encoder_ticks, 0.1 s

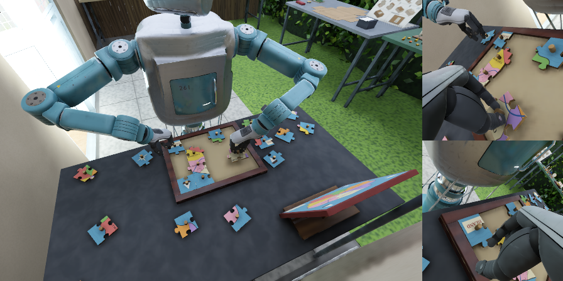R joints 76 64 -80 127 105 -66 -62, 326 -183 77, 3 -1 -100, -44 90 -2, 16, tips 15 25 125, 15 69 126, 6 44 74. L joints 80 44 -81 108 99 -61 -42, 425 98 79, 0 1 -100, 15 99 1, 0, tips 15 -37 124, 16 -60 126, 7 -43 69. Torso joints 257. Base. Camera 848 -146 677, -64 20 -75, 30 95 -1
2911,2781,1140,3492,3245,1292,1347,16,15,25,125,15,69,126,6,44,74,2962,2553,1129,3279,3178,1350,1567,0,15,-37,124,16,-60,126,7,-43,69,257,0,0,2048

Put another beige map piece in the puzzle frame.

2905,2866,1154,3435,3332,1163,1085,16,15,25,125,15,69,126,6,44,74,2970,2448,1106,3280,3111,1378,1680,1,17,-42,123,17,-55,125,7,-43,69,257,0,0,2048
